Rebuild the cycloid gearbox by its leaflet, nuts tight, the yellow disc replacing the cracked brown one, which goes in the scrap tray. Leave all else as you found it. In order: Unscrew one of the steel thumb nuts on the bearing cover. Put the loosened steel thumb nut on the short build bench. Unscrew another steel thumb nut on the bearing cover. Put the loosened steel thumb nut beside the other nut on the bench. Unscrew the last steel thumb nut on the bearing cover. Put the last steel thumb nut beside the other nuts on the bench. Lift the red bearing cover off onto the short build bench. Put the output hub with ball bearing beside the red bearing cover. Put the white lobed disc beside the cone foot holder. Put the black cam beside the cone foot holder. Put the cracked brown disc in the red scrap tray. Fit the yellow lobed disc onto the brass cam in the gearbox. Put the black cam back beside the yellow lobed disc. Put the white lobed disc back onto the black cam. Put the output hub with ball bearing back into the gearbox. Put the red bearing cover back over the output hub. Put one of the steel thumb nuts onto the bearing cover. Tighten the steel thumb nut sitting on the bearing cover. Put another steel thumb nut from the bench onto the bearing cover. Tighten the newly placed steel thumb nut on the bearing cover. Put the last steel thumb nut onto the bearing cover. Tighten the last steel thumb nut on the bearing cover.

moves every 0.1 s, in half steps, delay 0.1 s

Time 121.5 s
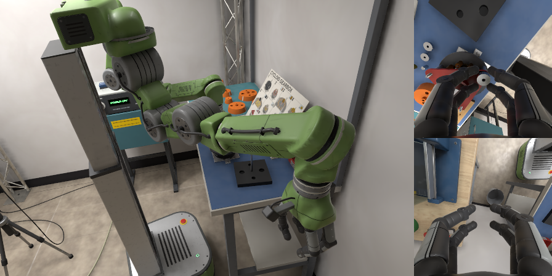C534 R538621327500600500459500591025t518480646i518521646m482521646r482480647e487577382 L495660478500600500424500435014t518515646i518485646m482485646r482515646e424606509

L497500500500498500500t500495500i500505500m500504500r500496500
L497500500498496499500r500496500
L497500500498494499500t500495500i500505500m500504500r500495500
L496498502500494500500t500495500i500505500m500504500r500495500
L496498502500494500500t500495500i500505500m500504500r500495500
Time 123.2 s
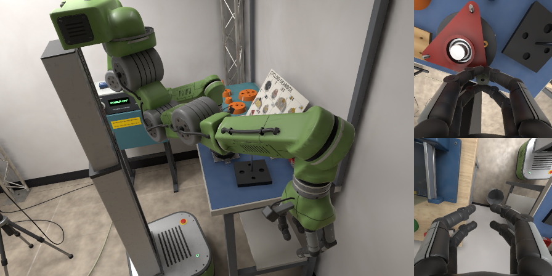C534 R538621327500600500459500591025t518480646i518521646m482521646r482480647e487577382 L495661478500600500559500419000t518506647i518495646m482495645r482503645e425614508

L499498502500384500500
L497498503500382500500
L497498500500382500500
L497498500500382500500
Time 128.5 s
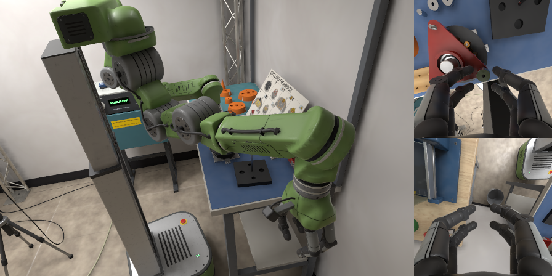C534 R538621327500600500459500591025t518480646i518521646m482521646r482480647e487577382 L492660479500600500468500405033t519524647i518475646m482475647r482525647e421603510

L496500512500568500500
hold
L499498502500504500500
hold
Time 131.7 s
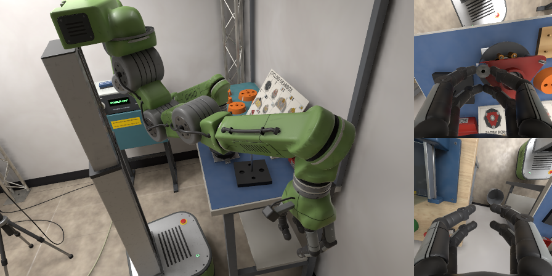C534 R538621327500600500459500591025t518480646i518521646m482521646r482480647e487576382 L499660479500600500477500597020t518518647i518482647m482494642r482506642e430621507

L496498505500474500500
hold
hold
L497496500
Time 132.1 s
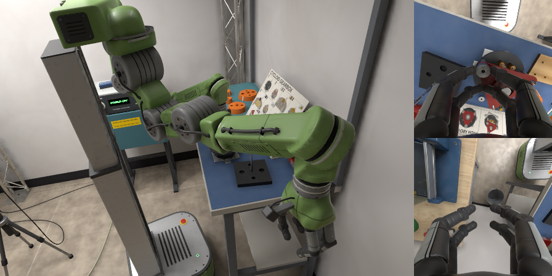C534 R538621327500600500459500591025t518480646i518521646m482521646r482480647e487577382 L499660480500600500458500591020t518518647i518482647m482494642r482506642e430621507

L496494502
L496490502
L499484502
L499474502
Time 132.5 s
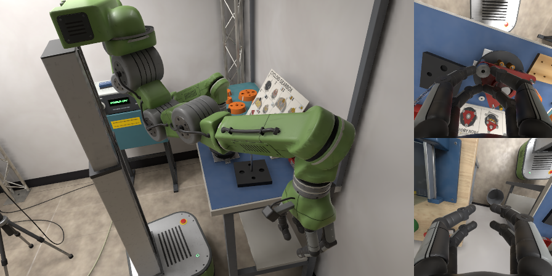C534 R538621327500600500459500591025t518480646i518521646m482521646r482480647e487577382 L499659480500600500458500591020t518518647i518482647m482494642r482506642e431620507

L502464501500506500500
L513466503500522500500i499520492
L529474503500544500500
L547484505500568500500
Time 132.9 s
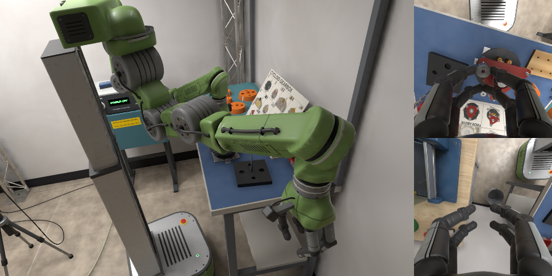C534 R538621327500600500459500591025t518480646i518521646m482521646r482480647e487577382 L500653480500600500465500594020t518518647i518482647m482494642r482506642e432616507

L562494506500588500500
L571502508500602500500
L575510506500608497500
L575520506500610497500
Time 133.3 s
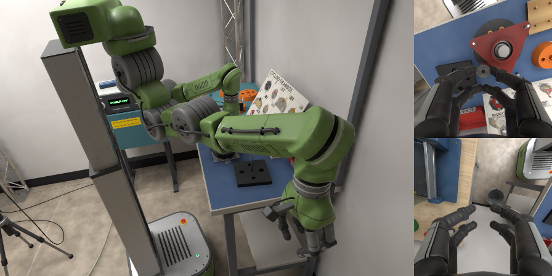C534 R538621327500600500459500591025t518480646i518521646m482521646r482480647e487577382 L513652481498600500524500597020t518518647i518482647m482494642r482506642e443609505

L573532508498608499500
L569554507498602499500
L562576506498590496500
Re503502497 L545588505498566496500e535492498
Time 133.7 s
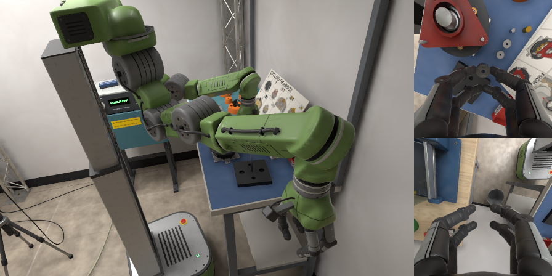C534 R538621327500600500459500591025t518480646i518521646m482521646r482480647e486577382 L531662483498600501590502544020t518518647i518482647m482494642r482506642e459604503

L526590503498540496500e525498497
L509578502498520496500
L499562502
L499542502
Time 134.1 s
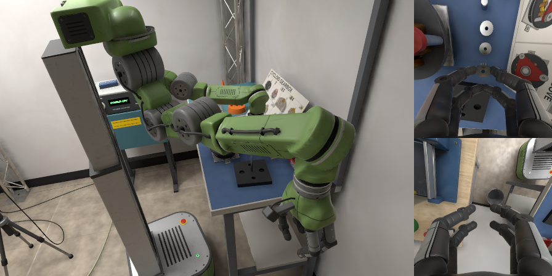C534 R538621327500600500459500591025t518480646i518521646m482521646r482480647e486577382 L536678483498600500598502519020t518518647i518482647m482494642r482506642e463604502

L497534500500500497500
L497522500
L497510500
L499502502
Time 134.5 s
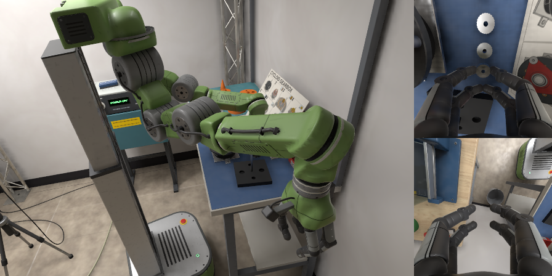C534 R538621327500600500459500591025t518480646i518521646m482521646r482480647e486577382 L536686483499600500598501518020t518518647i518482647m482494642r482506642e464606502

hold
hold
hold
Lt500493498i500511497m500503499r500497499
Lt500501500i500501500m500501500r500499500
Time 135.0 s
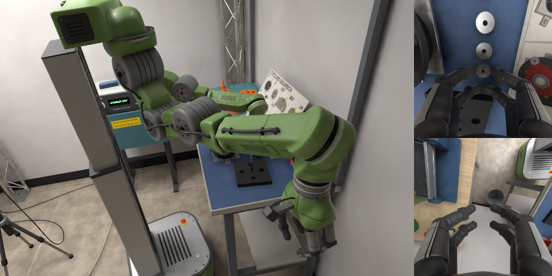C534 R538621327500600500459500591025t518480646i518521646m482521646r482480647e486577382 L537686483499600500598500519020t518518647i518482647m482494642r482506642e464606502

Li500499500m500499500r500501500
Lt500501500i500499500m500498500r500502500
Lt500501500i500498500m500498500r500502500
Lt500502500i500498500m500497500r500503500
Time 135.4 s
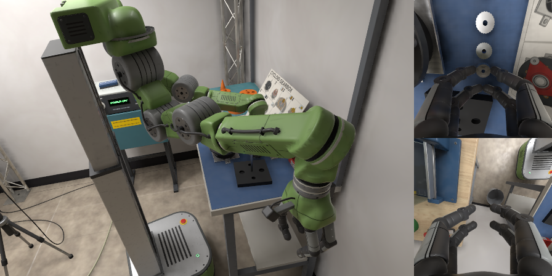C534 R538621327500600500459500591025t518480646i518521646m482521646r482480647e486577382 L537686483499600500598500519024t518520647i518480647m482493642r482508643e464606502

Lt500507499i500494499m500488502r500512502
Lt500505499i500495499m500486503r500514503
Lt500503500m500488503r500512503
Li500499500m500492502r500508502
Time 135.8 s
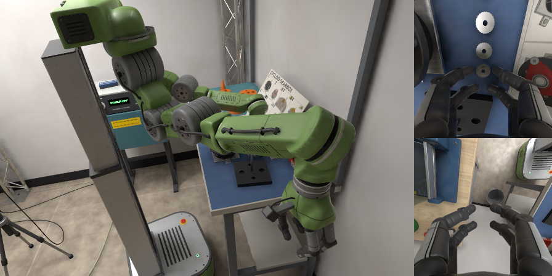C534 R538621327500600500459500591025t518480646i518521646m482521646r482480647e486577382 L537686483499600500598500519034t518526646i518476646m482483644r482517644e464606502

hold
hold
L496482502t500505500i500495501m500493501r500507501
L496462502t500507499i500492500m500491500r500508500
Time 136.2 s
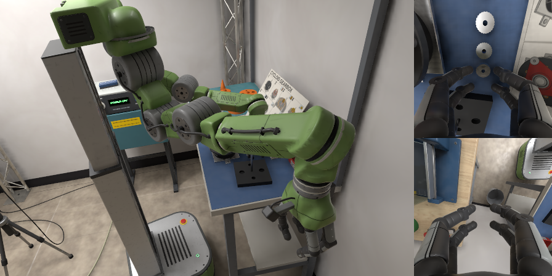C534 R538621327500600500459500591025t518480646i518521646m482521646r482480647e487577382 L537686483499600500598500519035t518526647i518475646m482476646r482524646e464606502

L494440501t500506500i500493500r500507500
L492424501500498500500m500496500
L483408505500494500500
L474398507500490500500
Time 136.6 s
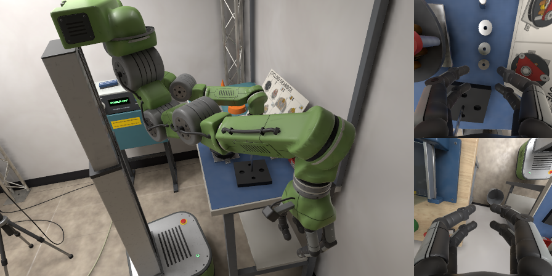C534 R538621327500600500459500591025t518480646i518521646m482521646r482480647e486577382 L536675483500600500598500519049t518533647i518467647m482468646r482532647e461605503

L453402514500482503500
L434416519500474503500
L413446525500464503500
L401472528500458503500
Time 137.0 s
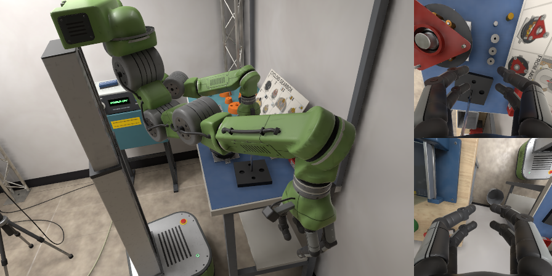C534 R538621327500600500459500591025t518480646i518521646m482521646r482480647e487577382 L527655486501600500595499531050t518533647i518467647m482467646r482533646e452602505

L397490530500458503500
Re501502498 L403500528500460503500e420512520
L427510521502470504500
L449518516502478504500
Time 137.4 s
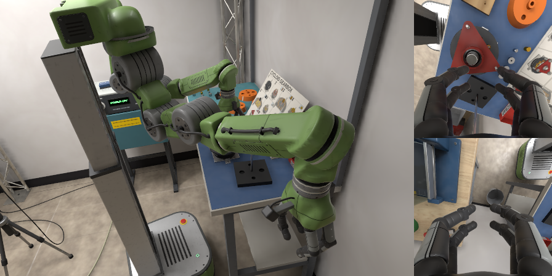C534 R538620327500600500460500591025t518480646i518521646m482521646r482480647e487577382 L505651492502600500580499560050t518533647i518467647m482467646r482533646e430607511

L473530509
L489538504500496503500
L496536502
L497530500
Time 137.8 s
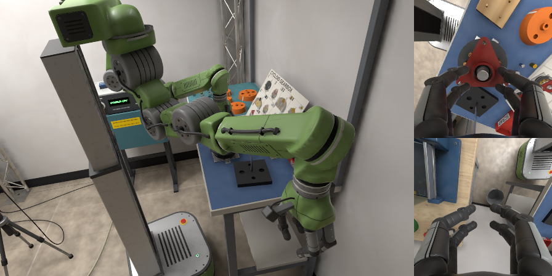C534 R538621327500600500459500591025t518480646i518521646m482521646r482480647e487577382 L501657493500600500575500566050t518533647i518467647m482467646r482533646e427610512

L494516501
hold
L497498500
hold
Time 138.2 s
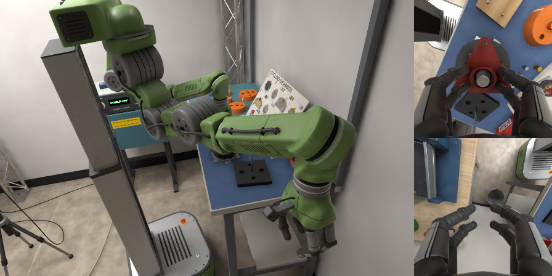C534 R538621327500600500459500591025t518480646i518521646m482521646r482480647e487577382 L500661493500600500575500566050t518533647i518467647m482467646r482533646e427612512

Lt500497500i500503500m500503500r500497500
Lt500495500i500505500m500505500r500495500
Lt500494500i500505500
L496500502t500494500i500505500m500505500r500495500
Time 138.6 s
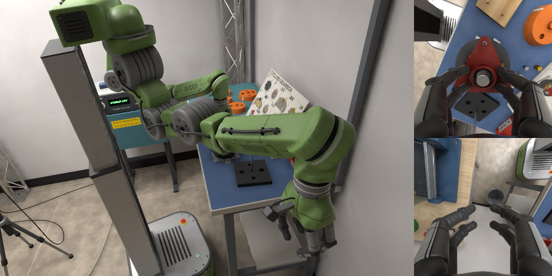C534 R538621327500600500459500591025t518480646i518521646m482521646r482480647e487577382 L501661493500600500575500566045t518530647i518469647m482469647r482531647e427612512

Lt500494500i500505500m500505500r500495500
Lt500500499i500505500m500505500r500495500
Lt500496499i500505499m500505499r500496499
Lt500489497i500514496m500514496r500486496
Lt500482494i500522492m500522492r500477492
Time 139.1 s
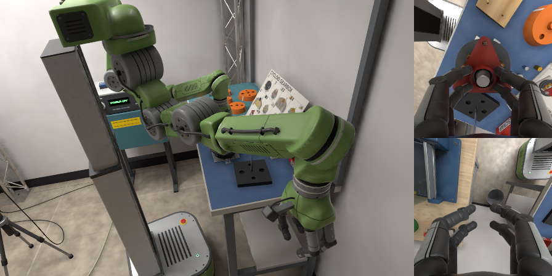C534 R538621327500600500459500591025t518480646i518521646m482521646r482480647e487577382 L500661493500600500575500566036t519526647i518474647m482473647r482527647e427612512

Lt500481494i500525491m500525491r500475491
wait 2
L497486500
L497476500
L497470500
